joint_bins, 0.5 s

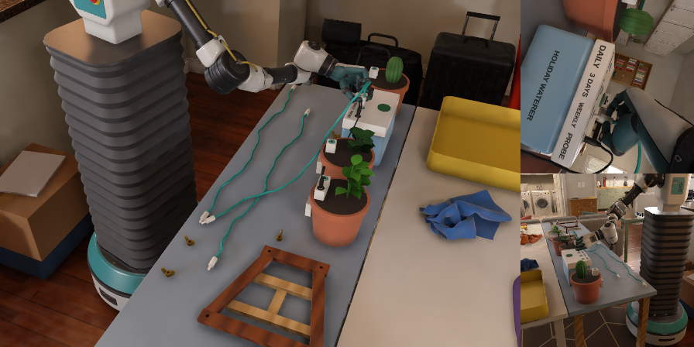R joints -10 46 81 -27 -65 24, 306 -677 978, -38 -82 -43, 91 -42 0, 1, tips 18 34 106, 19 57 108, 7 45 62, -10 43 55, -22 42 51. Torso joints 451. Base. Camera -1017 -1263 1844, 62 46 -63, 61 -80 2

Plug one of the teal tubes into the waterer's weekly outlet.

129 123 122 116 134 135 0 129 131 127 128 126 126 128 128 128 128 128 128 128 128 128 128 128 128 128
